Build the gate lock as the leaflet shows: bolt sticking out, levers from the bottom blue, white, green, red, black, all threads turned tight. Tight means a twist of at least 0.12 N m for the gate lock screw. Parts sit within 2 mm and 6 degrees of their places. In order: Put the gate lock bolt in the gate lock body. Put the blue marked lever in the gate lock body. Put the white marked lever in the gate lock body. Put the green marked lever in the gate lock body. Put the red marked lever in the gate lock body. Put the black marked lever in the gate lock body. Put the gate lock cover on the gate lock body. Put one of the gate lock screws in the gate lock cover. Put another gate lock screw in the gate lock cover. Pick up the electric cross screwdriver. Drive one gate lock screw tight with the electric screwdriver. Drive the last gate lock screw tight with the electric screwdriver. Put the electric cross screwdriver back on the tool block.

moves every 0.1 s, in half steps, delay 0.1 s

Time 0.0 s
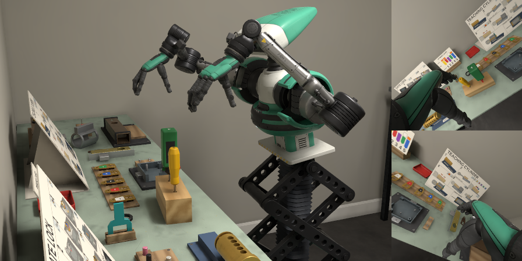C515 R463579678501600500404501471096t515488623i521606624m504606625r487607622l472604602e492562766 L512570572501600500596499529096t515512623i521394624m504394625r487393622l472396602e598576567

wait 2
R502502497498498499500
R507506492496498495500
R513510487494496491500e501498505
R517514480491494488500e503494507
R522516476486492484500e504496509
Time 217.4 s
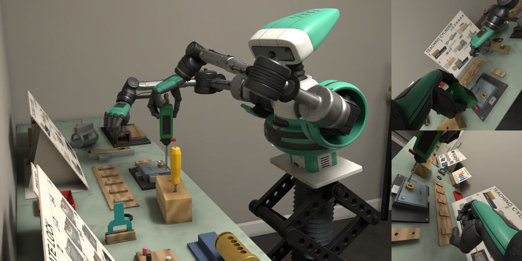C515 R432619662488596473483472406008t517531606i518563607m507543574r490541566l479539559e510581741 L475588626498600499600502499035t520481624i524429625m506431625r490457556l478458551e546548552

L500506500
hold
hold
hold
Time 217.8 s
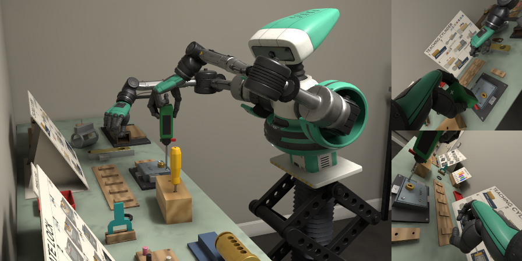C515 R432619662488596473483472406008t517531606i518563607m507543574r490541566l479539559e510581741 L475588626498600499600502499035t521481624i524429625m506431625r490457556l478458551e546548552

hold
hold
hold
hold
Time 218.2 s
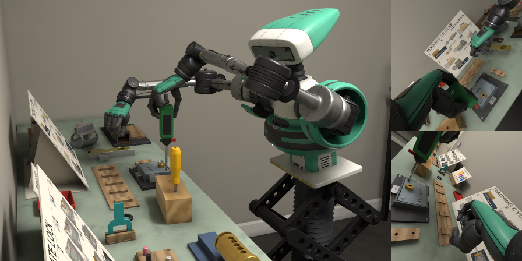C515 R432619662488596473483472406008t517531606i518563607m507543574r490541566l479539559e510581741 L475588626498600499600502499035t524481624i524429625m506432625r490457556l478458551e546548552

L500506503t495465489m499512496
hold
Lt489465489m500509497
hold
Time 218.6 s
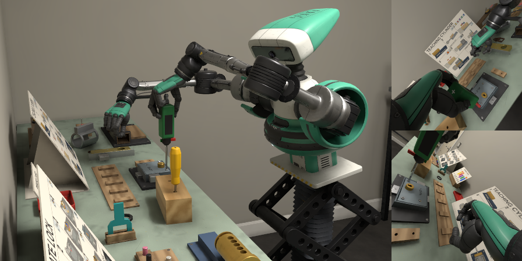C515 R432619662488596473483472406008t517531606i518563607m507543574r490541566l479539559e510581741 L475588625498600499600502500033t530480624i522429625m505436624r490457556l478458551e546548553

Lt484465489i500519495m500507497
hold
Lt482465488
Lt481465488
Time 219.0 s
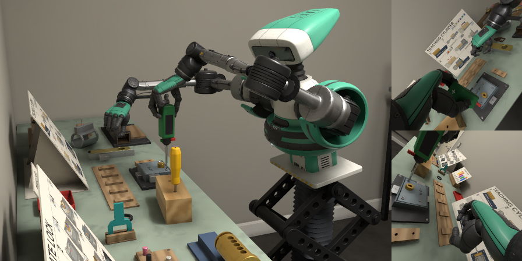C515 R432619662488596473483472406008t517531606i518563607m507543574r490541566l479539559e510581741 L475588626498600499600502501033t531480624i522429625m505436624r490457556l478458551e546548553

hold
L500504503t479465488
L500500503
L500498503500502500500t478465488
R500500500 L500496503500494500500t478464487m501507497
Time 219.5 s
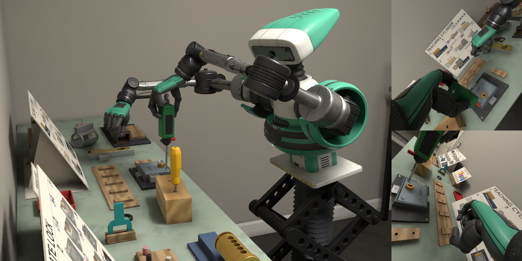C515 R432619662488596473483472406008t517531606i518563607m507543574r490541566l479539559e510581741 L475588626498600499600502501033t529480624i522428625m505436624r490457556l478458551e546548553

L502496501500486500500
L500496500501480498500e499484519
L500494500501484498500t480465487i501519494m501510496
hold
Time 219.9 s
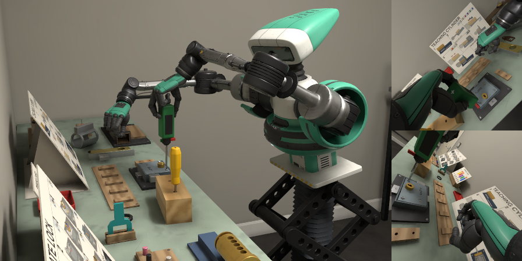C515 R432619662488596473483472406008t517531606i518563607m507543574r490541566l479539559e510581741 L475588626498600499599502515035t524480624i522428626m505433625r490457556l478458551e545546556

L500492500
L500488500500506500500
L500484500i500518495m500512496
L502480501
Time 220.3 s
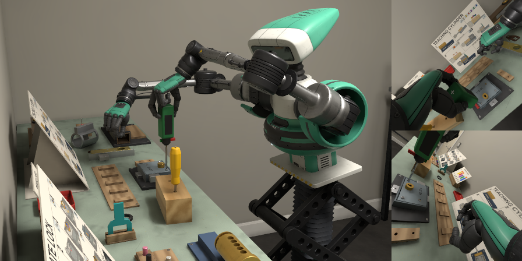C515 R432619662488596473483472406008t517531606i518563607m507543574r490541566l479539559e510581741 L475588626499600499598502518035t522480624i524428625m506432625r490457556l478458551e545545557

L502474501
L502464501t497465489i498519495m500515494
L504450495
L506432485502510501500
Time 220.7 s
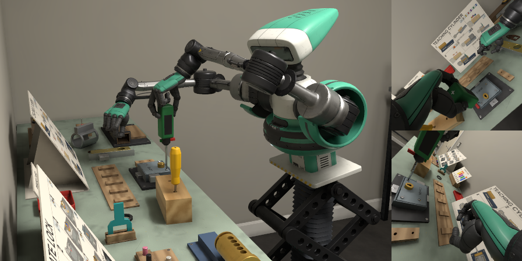C515 R431619662488596473483472406008t517531606i518563607m507543574r490541566l479539559e510581741 L475587626499600498598501517035t523480625i523428626m506432626r490457556l478458551e545545557

L511430461502514501500
L513466435500518497500
L508476411500522497500e540518425
L506478400501526498500e545520424
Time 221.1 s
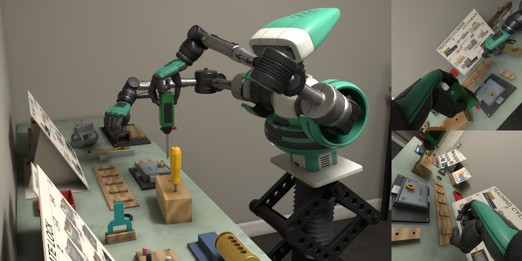C515 R432619662488596473483471406008t517531606i518563607m507543574r490541566l479539559e510581741 L477575617498600499600502508036t520480625i524428626m507431626r490457556l478458551e549544552

L508476397500522500500t501465488m499516493e549524427
L513476398500516500500e546524437
L512482402498506499500e542520449
L510492408500494497500e541516458
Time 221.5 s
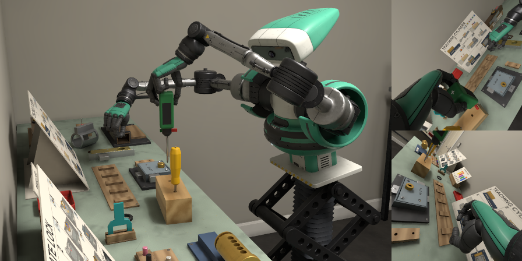C515 R432619662488596473483472406008t517531606i518563607m507543574r490541566l479539559e510581741 L478571596498600499600502494035t520480625i524428626m506431626r490457556l478458551e559548537

L508504421500484497500e534514468
L506512438500480497500e526508477
L504516461498484499500t502465488
L503516482
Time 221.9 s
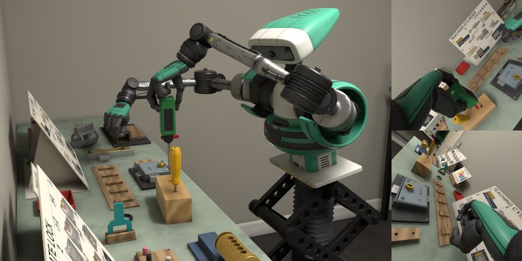C515 R432619662488596473483472406008t517531606i518563607m507543574r490541566l479539559e510581741 L479573581500600499600500504035t520480625i524428626m506431626r490457556l478458551e566551530

L502512497500496500500
hold
L500498500500500500500
hold
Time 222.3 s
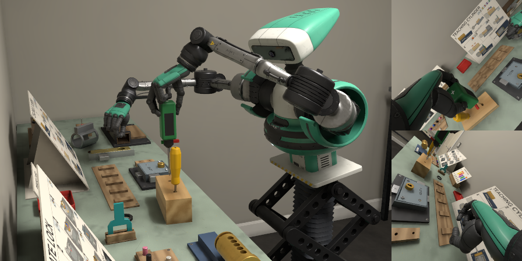C515 R432619662488596473483472406008t517531606i518563607m507543574r490541566l479539559e510581741 L480575580500600499600500507035t521480625i524428626m506431625r490457556l478458551e567552529

Lt502465488i498520495
hold
hold
L504498501502504501500
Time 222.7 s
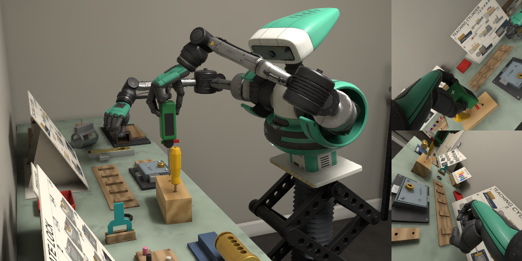C515 R432619662488596473483472406008t517531606i518563607m507543574r490541566l479539559e510581741 L480575580500600499600500507035t522480625i524428626m506431625r490457556l478458551e567552529

L507500500500508503500
L507506498
L504510498
L502512501
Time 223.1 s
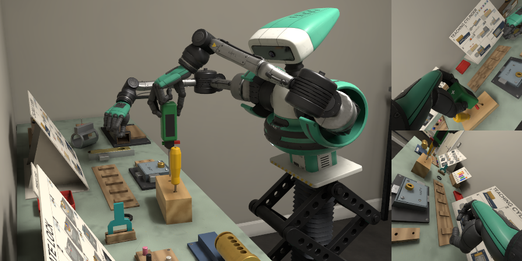C515 R432619662488596473483472406008t517531606i518563607m507543574r490541566l479539559e510581741 L480576580498600499600502503035t522480625i524428626m506431625r490457556l478458551e568553527

L500510503
L502510501
L501508498
L501504498t502465488
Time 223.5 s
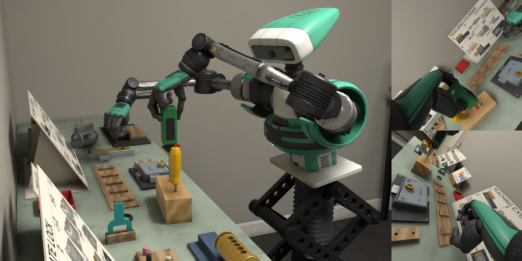C515 R432619662488596473483472406008t517531606i518563607m507543574r490541566l479539559e510581741 L480579580499600499600502503035t522480625i524428626m506431625r490457556l478458551e568554527

hold
hold
hold
hold
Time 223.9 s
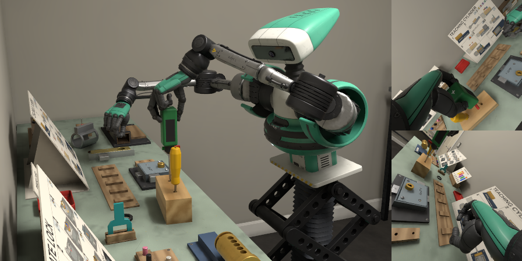C515 R432619662488596473483472406008t517531606i518563607m507543574r490541566l479539559e510581741 L480580580499600499600502503035t523480625i524428626m506432625r490457556l478458551e568555527

hold
L502496501
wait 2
L502508501
L502520501
L502540501
L500550500
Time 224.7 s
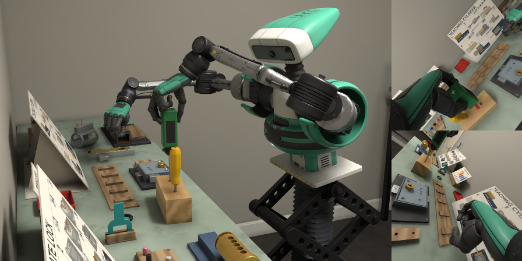C515 R432619662488596473483472406008t517531606i518563607m507543574r490541566l479539559e510581741 L480581580499600499600502503035t523480625i524428626m506432625r490457556l478458551e568556526

L501564498501500498500e505520489
L500578497t493466489i498520495e504520491
L495548496
L500520500t496466488
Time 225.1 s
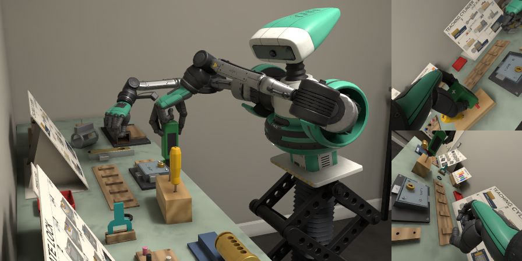C515 R432619662488596473483472406008t517531606i518563607m507543574r490541566l479539559e510581741 L481592580498600500600502503035t525480624i523427626m506432625r490457556l478458551e569559524

L504502501
Lt502465488i498519495m499516493
hold
hold
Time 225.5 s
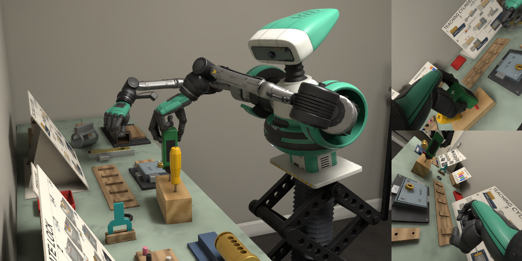C515 R432619662488596473483472406008t517531606i518563607m507543574r490541566l479539559e510581741 L481595580498600500600502503035t521480625i523428626m506431625r490457556l478458551e569560524

hold
Lt502465488
L502498501t501482496i499510498m500508497
L502498501t499500500i500501500m500500501
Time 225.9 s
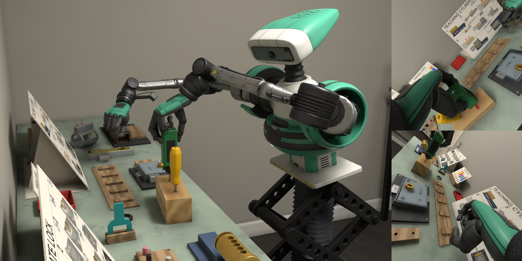C515 R432619662488596473483472406008t517531606i518563607m507543574r490541566l479539559e510581741 L480595580498600500600502503035t522480625i523428626m505432625r490457556l478458551e569560524

Lt499501500i500499500m500499500
Lt499501500i500498500m500498500
Lt500501500i500498500m500498500
Lt500502500i500497500m500497500
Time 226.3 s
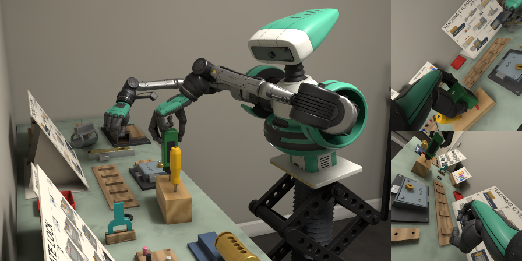C515 R432619662488596473483472406008t517531606i518563607m507543574r490541566l479539559e510581741 L480595580498600500600502503040t522483625i523426626m505430625r490457556l478458551e569560524

Lt497506500i500493500m500491500r500501504l500501503
Lt495510500i500489500m501486500
Lt494508500i501492500r500502507l501502506
Lt496504500l500501504
